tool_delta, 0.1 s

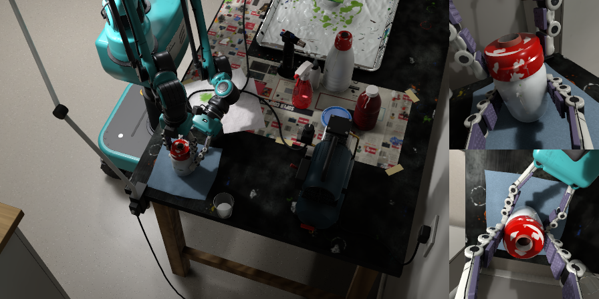R -189 1458 999, 0 100 0, 93 0 -36, 65. L -188 1523 1001, -55 34 -77, -81 -1 58, 66. Camera 1568, -3 83 56, 100 4 0

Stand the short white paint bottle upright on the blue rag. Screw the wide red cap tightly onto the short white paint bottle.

R498500501500500541487 L500501500500500500486
